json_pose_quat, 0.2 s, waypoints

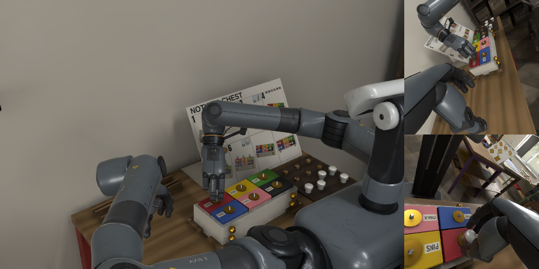R 551 3 120, 0 1 -100, -81 59 0, 30, tips 17 23 124, 26 70 125, 6 70 125, -13 40 66. L 438 259 209, 1 0 -100, -52 85 0, 66, tips 17 -6 124, 27 -88 125, 6 -88 125, -13 -40 67. Base. Camera -333 623 936, 73 -47 -50, -54 -84 0
{"right": {"position": [0.551, 0.003, 0.120], "rotation": [0.002, -0.453, 0.892, 0.002], "gripper": 0.030, "thumb": [0.017, 0.023, 0.124], "index": [0.026, 0.070, 0.125], "middle": [0.006, 0.070, 0.125], "ring": [-0.013, 0.040, 0.066]}, "left": {"position": [0.438, 0.259, 0.209], "rotation": [0.003, -0.271, 0.963, -0.001], "gripper": 0.066, "thumb": [0.017, -0.006, 0.124], "index": [0.027, -0.088, 0.125], "middle": [0.006, -0.088, 0.125], "ring": [-0.013, -0.040, 0.067]}, "base": [0.000, 0.000, 0.000]}

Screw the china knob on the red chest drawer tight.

{"right": {"position": [0.552, 0.003, 0.120], "rotation": [0.001, -0.452, 0.892, 0.000], "gripper": 0.029, "thumb": [0.017, 0.025, 0.124], "index": [0.025, 0.068, 0.125], "middle": [0.006, 0.069, 0.124]}, "left": {"position": [0.438, 0.260, 0.209], "index": [0.028, -0.088, 0.125]}}
